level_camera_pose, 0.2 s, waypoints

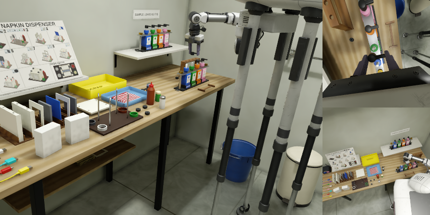R 241 351 1848, 12 98 17, 81 1 -59, 47. Base. Camera 581, 3 38 93, 100 -8 0
R560588712512598517581501441047 B500500500

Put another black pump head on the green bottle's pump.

R560590712512598517581500441037
